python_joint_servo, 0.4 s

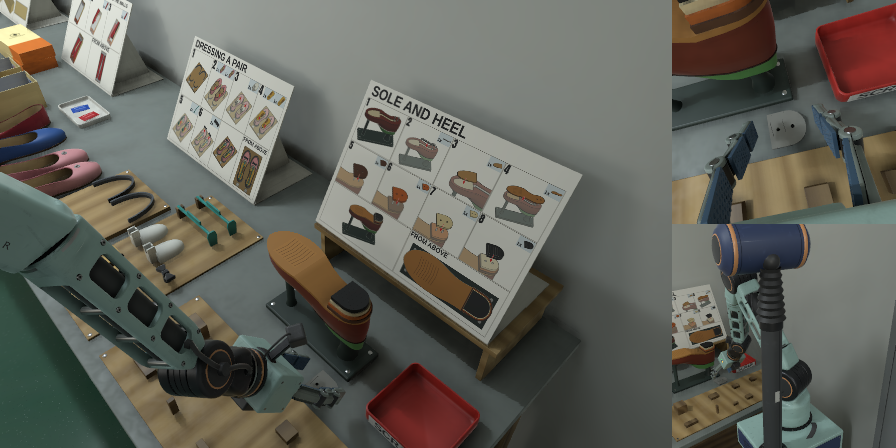R joints -26 29 -27 134 -35 -25 -145, 545 29 55, 63 8 -77, 13 -99 0, 75. Torso joints 305. Base. Camera 301 -372 797, 44 61 -66, 81 -59 -1
arm.servo_j([-0.450, 0.498, -0.478, 2.344, -0.603, -0.428, -2.523])
arm.gripper.move(0.075)
torso.move(0.305)
base.move(0.000, 0.000, 0.000)

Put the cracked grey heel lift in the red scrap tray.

arm.servo_j([-0.453, 0.531, -0.476, 2.328, -0.588, -0.442, -2.522])
